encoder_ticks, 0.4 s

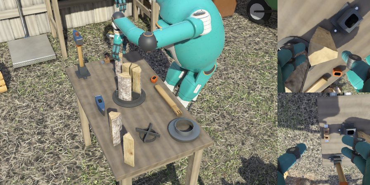R joints 101 93 -46 131 121 -102 -22, 326 -259 1076, 0 1 -100, 0 100 1, 62, tips 0 -40 146, 12 39 146, -12 39 146. L joints 104 36 -73 102 -91 90 -52, 425 -13 900, 0 0 -100, -77 -63 0, 63, tips 0 41 146, 12 -40 147, -12 -40 146. Torso joints 432. Base. Camera 944 1445 1879, -31 -71 -63, -91 40 -1
3198,3111,1524,3542,3426,883,1803,62,0,-40,146,12,39,146,-12,39,146,3230,2457,1218,3210,1017,3070,1451,63,0,41,146,12,-40,147,-12,-40,146,432,0,0,2048

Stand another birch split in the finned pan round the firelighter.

3198,3111,1524,3542,3426,883,1803,63,0,-41,146,12,40,146,-12,40,146,3218,2453,1209,3211,1001,3060,1452,62,0,38,146,12,-37,147,-12,-37,147,432,0,0,2048
